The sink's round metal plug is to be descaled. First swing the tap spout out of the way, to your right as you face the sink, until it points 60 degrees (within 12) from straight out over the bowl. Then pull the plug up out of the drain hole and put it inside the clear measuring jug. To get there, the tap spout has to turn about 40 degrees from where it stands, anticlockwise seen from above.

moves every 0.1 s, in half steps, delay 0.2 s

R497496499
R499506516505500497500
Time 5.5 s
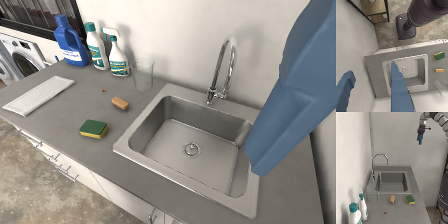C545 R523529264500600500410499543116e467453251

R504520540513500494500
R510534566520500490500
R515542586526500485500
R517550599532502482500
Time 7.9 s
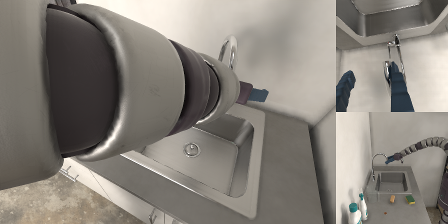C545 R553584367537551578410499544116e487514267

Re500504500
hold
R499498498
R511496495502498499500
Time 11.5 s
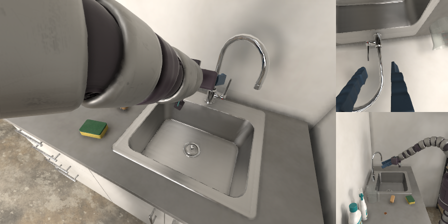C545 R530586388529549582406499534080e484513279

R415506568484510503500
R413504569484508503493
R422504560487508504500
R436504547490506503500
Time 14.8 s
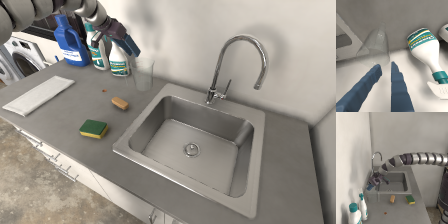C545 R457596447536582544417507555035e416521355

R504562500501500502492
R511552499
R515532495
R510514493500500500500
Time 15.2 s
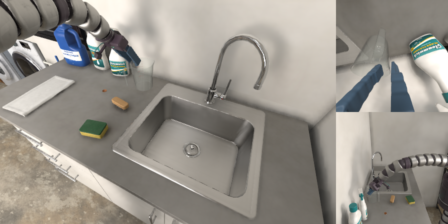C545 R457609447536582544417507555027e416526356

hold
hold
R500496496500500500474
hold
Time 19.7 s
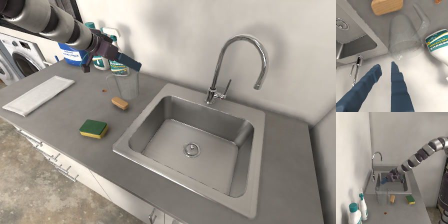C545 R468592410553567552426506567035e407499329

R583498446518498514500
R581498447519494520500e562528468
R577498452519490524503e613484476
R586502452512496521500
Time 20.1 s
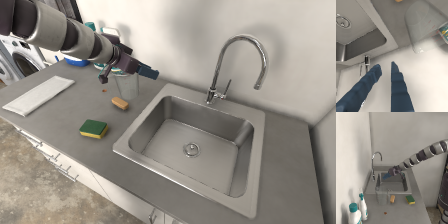C545 R487592399550563560427493568035e410508321

R586512449501506515500e624464480
R569516455490510512500e600464487
R551520464485512510500e580470490
R545516469484512508500e573474491
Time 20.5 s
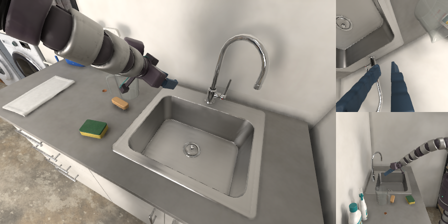C545 R504594388540564565429478566038e433504316

R535516472485510505500e568476489
R526514481490508503500e559484489
R518508491494506501500e533498499
R515508490492506502500e505510511
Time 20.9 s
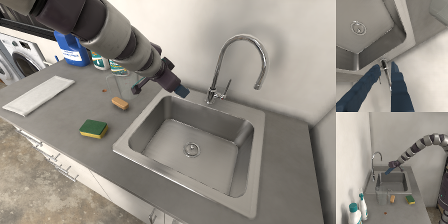C545 R515599381540574554435481574038e449498313

R514510489492504502500e490522516
R514516482491506504500
R514516484491506504500
R516526483490504507500
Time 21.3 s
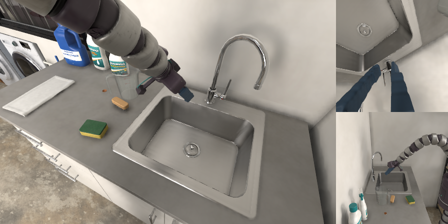C545 R519602379541577548438484577038e453500314

R525542479486506511500
R530556474482508518500e578542496
R531564476481508520500e598544495
R531570481483506524500e609550496
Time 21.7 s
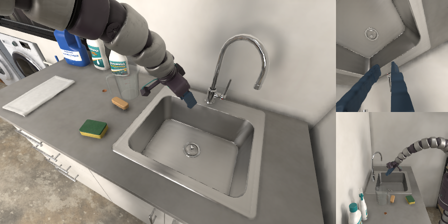C545 R523609375539584538443489582038e454507315

R528576484485506525500e608560503
R523588482485506525500e600572514
R518594482487506524500e585586514
R518600482491506522500e572596516
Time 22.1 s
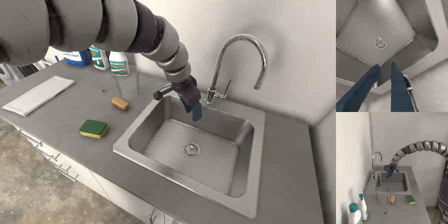C545 R529625371526594522450494587038e475518316

R518600482493506517500e552604510
R516602483494506512500e541612507
R511592490498504505500
R502580495501502502500
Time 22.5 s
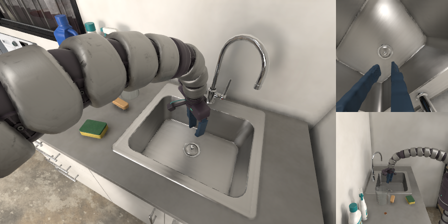C545 R534646367511599511456494590038e491539319

R500556500
R498540501
R497516504
R496504502
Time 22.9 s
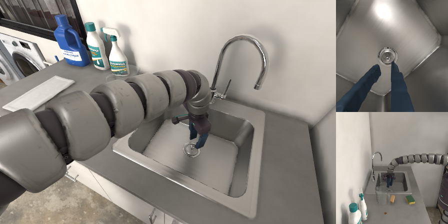C545 R536665365507599509458495591038e495558319

hold
hold
hold
hold
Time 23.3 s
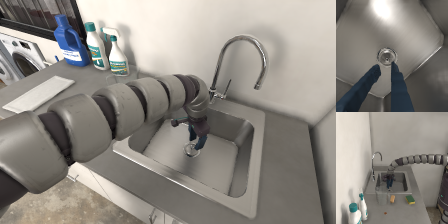C545 R536667365508599510458494591038e495559319

hold
R494498501
hold
hold
hold
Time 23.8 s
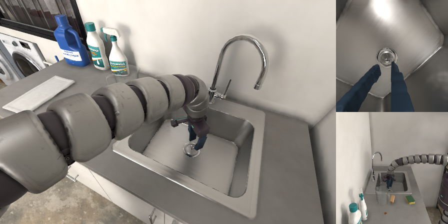C545 R536667365508599510458494591038e495559319

R489518496
R482538495
R486544498
R494538501
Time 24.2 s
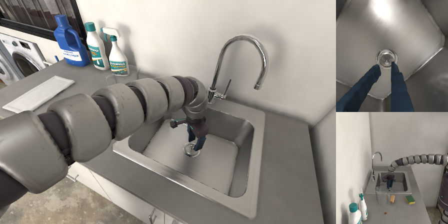C545 R535670365508599510458494591038e495560319

R499526498
R501510497502500499495
R502500495
R503498492
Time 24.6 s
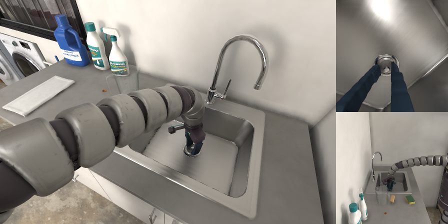C545 R534678365507599510458494591038e494568320

hold
hold
hold
R499496498499500498480
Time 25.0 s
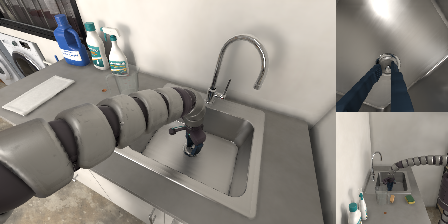C545 R534679364508599511458494591033e495568319

hold
hold
hold
hold
R497498499500500500492
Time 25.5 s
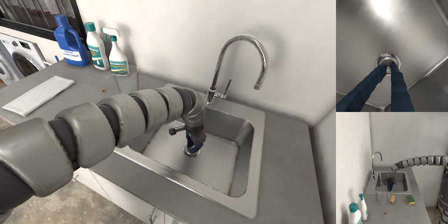C545 R535679364508599510458494591020e495567319

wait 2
R497472499
R496446500
R492416502498494501500
R488404503496486502500
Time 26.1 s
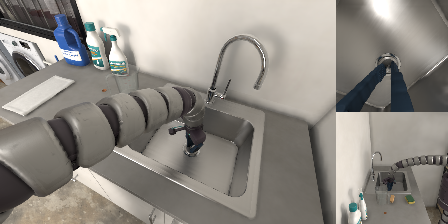C545 R534679363508599510458494591020e495565319

R487392506496482500500
R486390509496482500500
R483386511496480500500
R484390508496480500500
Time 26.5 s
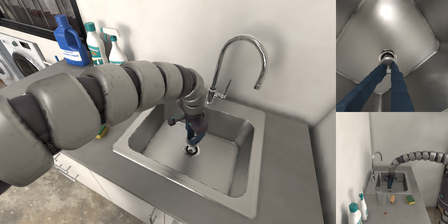C545 R533659364509599511451495587020e493547319

R485388510496480500500
R485388510496480500500
R479388512497480499500
R471394514497478499500
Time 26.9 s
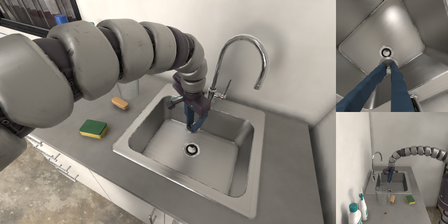C545 R530635366509599510439498579020e488529318

R461396521496476500500
R454404529496474500500
R441414535496472500500
R432422542496472497500
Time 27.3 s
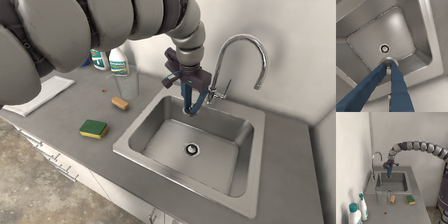C545 R525612370510599510427500568020e481514318

R420438550496472497500
R414452553496472497500e463502529
R409468555497472499500e464512531
R406480559500472500500
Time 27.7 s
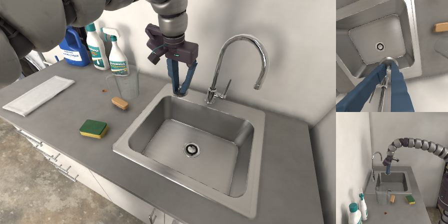C545 R511597379510599510415504552020e472506322

R404492560499474498500
R406496559499476498500
R405504557499478498500e448522548
R407504556499478498500e442518550
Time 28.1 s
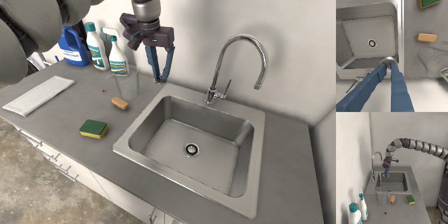C545 R494592389510599510407506536020e462508329

R407502556498478496500e434516552
R409502555499478498500e435516554
R405504557499478498500e429522555
R411504554500478496500e427532556
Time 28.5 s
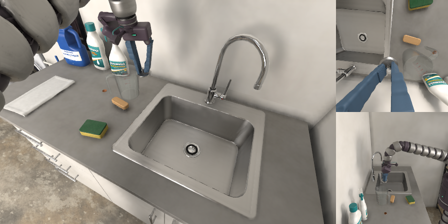C545 R472594404510599510402508517020e450512339

R428502544500482496500e434536548
R448502530501488497500e452540539
R474500515501494497500e473532522
Re490518512
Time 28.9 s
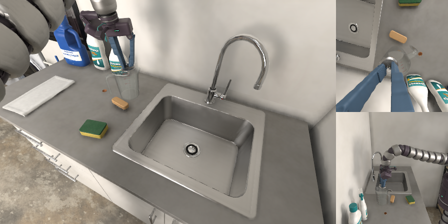C545 R453595416510599510401510502020e435518350

hold
R502494495501500502500
R500496496
hold
